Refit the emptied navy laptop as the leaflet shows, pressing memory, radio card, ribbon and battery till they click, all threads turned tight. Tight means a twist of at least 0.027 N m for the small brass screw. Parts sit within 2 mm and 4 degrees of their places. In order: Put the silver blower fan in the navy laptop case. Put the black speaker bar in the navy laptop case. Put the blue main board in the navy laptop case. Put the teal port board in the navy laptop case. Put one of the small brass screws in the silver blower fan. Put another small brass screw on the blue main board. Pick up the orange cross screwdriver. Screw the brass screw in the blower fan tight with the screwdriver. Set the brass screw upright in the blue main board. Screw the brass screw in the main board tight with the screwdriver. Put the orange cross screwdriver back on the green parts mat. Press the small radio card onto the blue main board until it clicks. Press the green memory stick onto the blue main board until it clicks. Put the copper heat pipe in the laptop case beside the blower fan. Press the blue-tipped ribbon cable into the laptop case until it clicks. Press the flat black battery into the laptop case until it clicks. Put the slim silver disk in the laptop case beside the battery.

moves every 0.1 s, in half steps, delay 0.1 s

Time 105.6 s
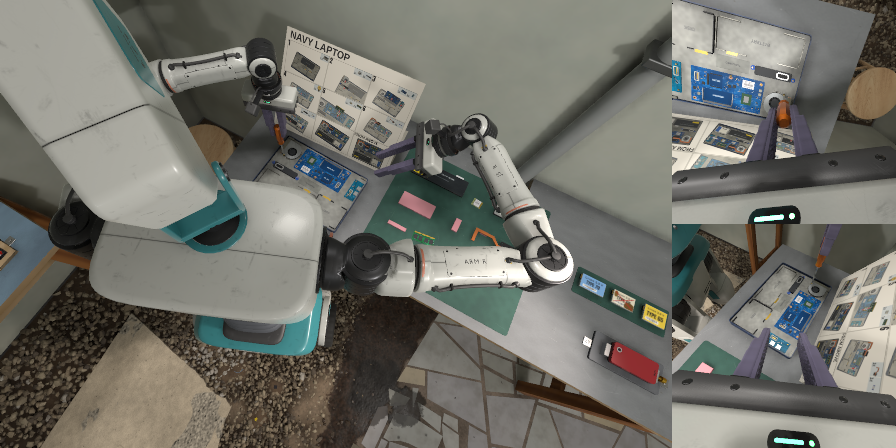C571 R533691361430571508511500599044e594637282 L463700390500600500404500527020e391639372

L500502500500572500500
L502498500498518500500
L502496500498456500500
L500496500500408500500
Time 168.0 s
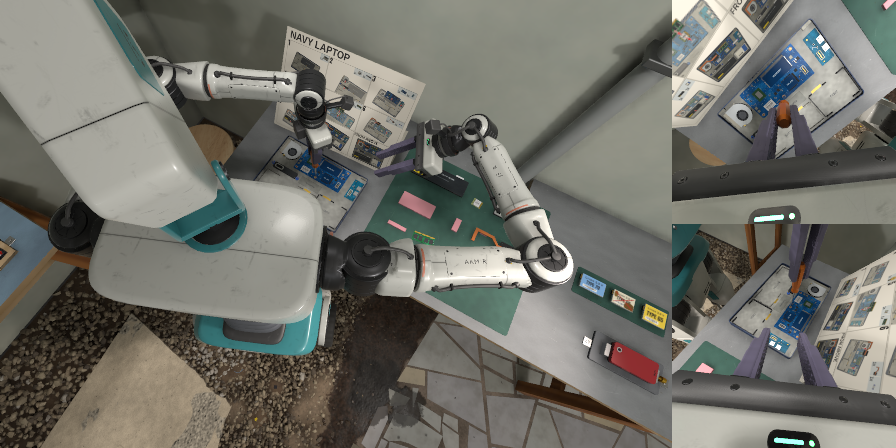C571 R533691361429570508512500599044e594637282 L490699371500600500551500414020e415630369

L498498502498382500500
L498500500498382500500e500492500
L498502500500382500500
L498500500500382500500
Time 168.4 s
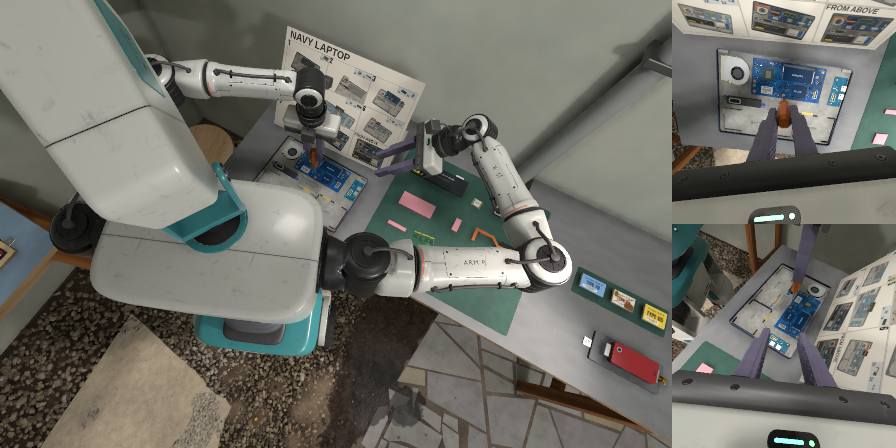C571 R533691361429570508512500599044e594637282 L490699371500600499599500487020e415629369

L498500500500382500500e498492500
L500500500500390500500
L500506498500430500500
L500510498
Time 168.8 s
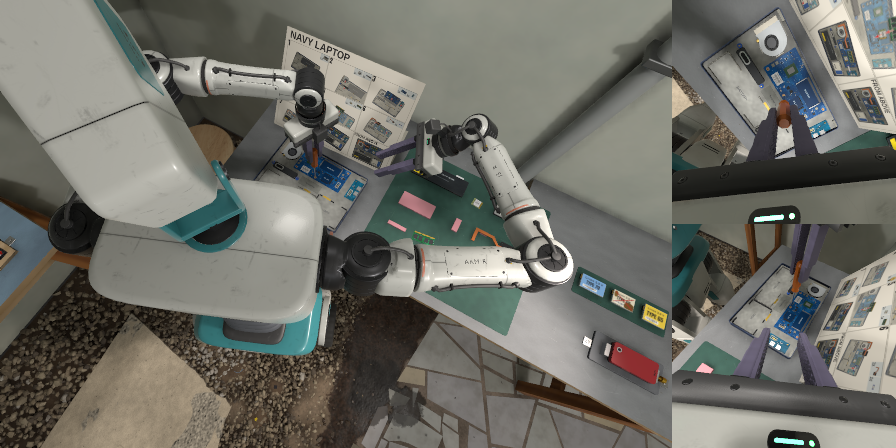C571 R533691361429570508512500599044e594637282 L489699371500600500570500572020e414627369

hold
L500506500500500500500
hold
hold
L500506502500552500500
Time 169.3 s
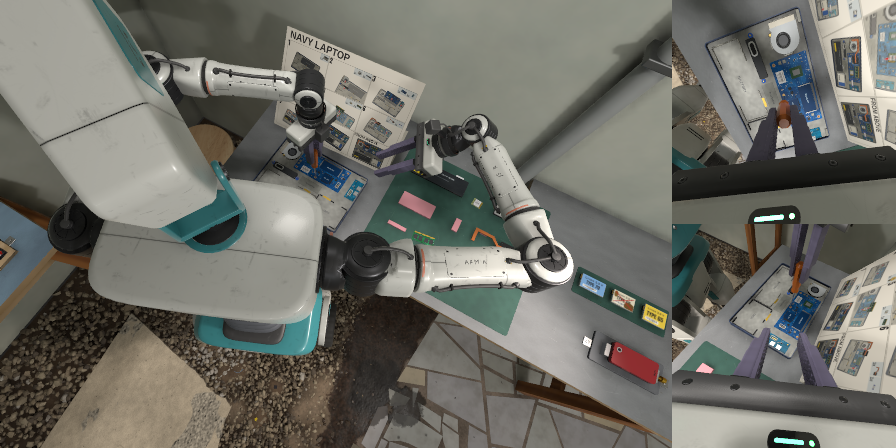C571 R533691361429570508512500599044e594637282 L489700371500600500566500575020e414627369

L500508502500602500500e502504500
L502508502500618500500
L502508502502620500500
L502508502502620500500
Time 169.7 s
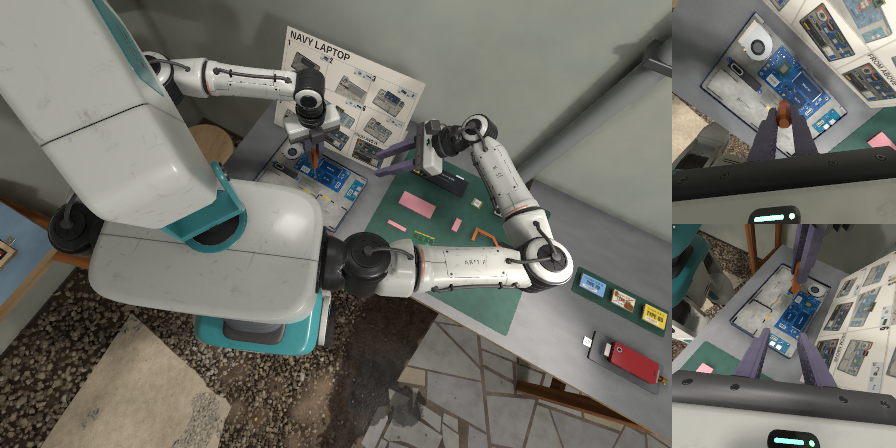C571 R533691361429570508512500599044e594637282 L489700371500600499596500526020e415628369

L502508502500620498500e502506500
Re502500500 L502508502500620498500
L502508502502622498500
L502508500502622498500
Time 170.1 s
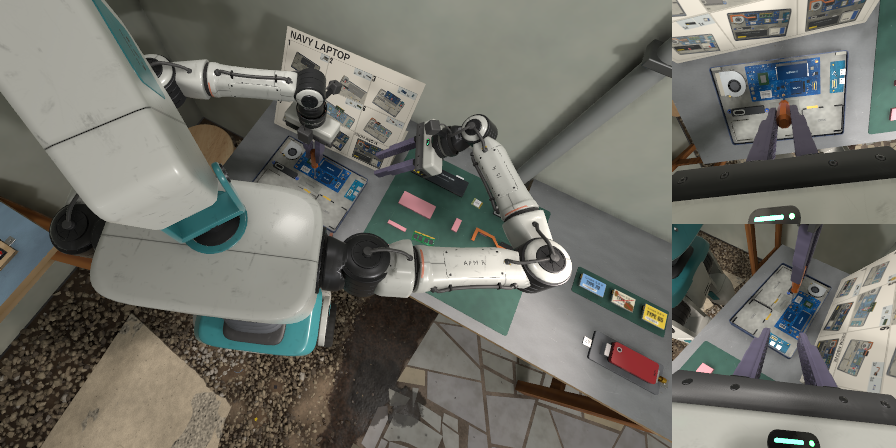C571 R533691361429570508512500599044e594637282 L490700371499600499581500441020e415629369

L502508500502620498500
L502508502500620498500
L502508502500620498500e496508502
L502508500502622498500e494504502
